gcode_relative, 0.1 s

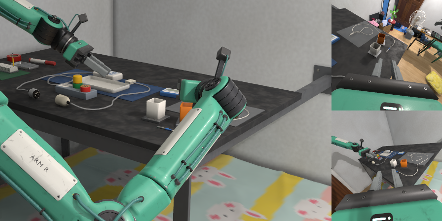R 611 -408 206, 54 83 -16, 81 -56 -15, 30. L 711 -27 159, 38 -75 -54, -87 -49 8, 26. Camera -430 -1157 570, 75 59 -31, 62 -78 2

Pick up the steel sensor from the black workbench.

T1 G91 G1 X10.4 Y7.3 Z-0.5 A0.5 B1.1 C0.7 S29.6
T2 G91 G1 X8.2 Y-15.0 Z-2.5 A3.0 B1.5 C0.5 S25.9
